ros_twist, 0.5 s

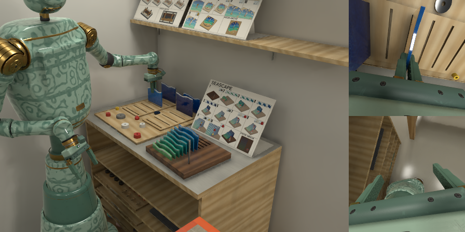R 248 -141 924, 49 -1 -87, -1 -100 0, 110. L 189 691 992, 1 0 -100, -50 -87 0, 6. Base. Camera 1010 -1096 1707, -32 85 -41, 93 36 1

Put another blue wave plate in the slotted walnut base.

right_twist: {linear: {x: 0.000, y: 0.000, z: 0.000}, angular: {x: 0.00, y: 0.00, z: 0.00}}
right_gripper: {position: 0.110}
left_twist: {linear: {x: 0.126, y: -0.142, z: 0.044}, angular: {x: 0.00, y: 0.00, z: 0.00}}
left_gripper: {position: 0.000}
cmd_vel: {linear: {x: 0.000, y: 0.000}, angular: {z: 0.000}}
